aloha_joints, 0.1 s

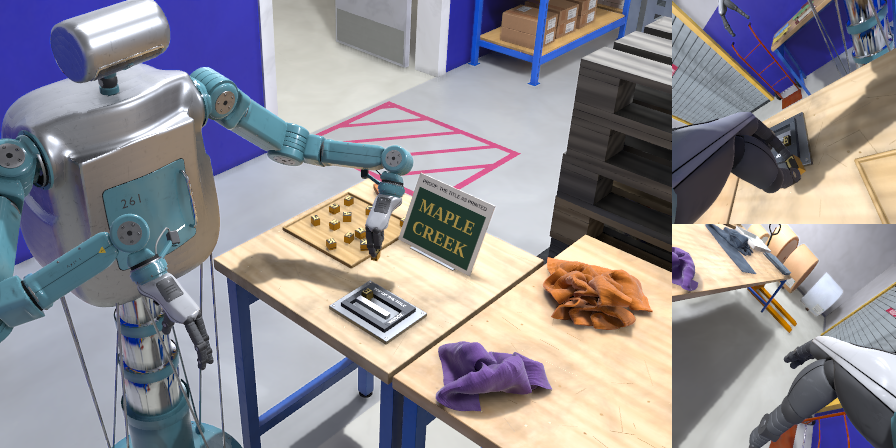R joints 60 42 -58 126 39 -97 65, 449 -164 279, 0 0 -100, 100 0 0, 96, tips 15 -12 123, 21 106 124, 4 106 125. L joints -5 45 24 81 80 -93 -88, 311 490 93, 0 1 -100, -40 91 1, 9, tips 15 -30 124, 16 -64 125, 7 -44 63. Torso joints 450. Base. Camera 1453 -781 1274, -60 59 -54, 71 71 -1
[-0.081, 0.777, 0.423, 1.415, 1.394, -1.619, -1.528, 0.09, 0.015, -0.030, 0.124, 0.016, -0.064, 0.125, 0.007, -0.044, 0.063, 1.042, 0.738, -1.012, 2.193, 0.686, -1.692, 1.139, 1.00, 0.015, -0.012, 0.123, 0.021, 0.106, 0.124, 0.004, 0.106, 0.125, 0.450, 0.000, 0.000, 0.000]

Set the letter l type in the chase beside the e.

[0.076, 0.770, 0.245, 1.388, 1.378, -1.656, -1.573, 0.00, 0.016, -0.042, 0.121, 0.017, -0.053, 0.122, 0.007, -0.044, 0.063, 1.041, 0.738, -1.011, 2.193, 0.687, -1.690, 1.139, 1.00, 0.015, -0.012, 0.123, 0.021, 0.106, 0.124, 0.004, 0.106, 0.125, 0.450, 0.000, 0.000, 0.000]
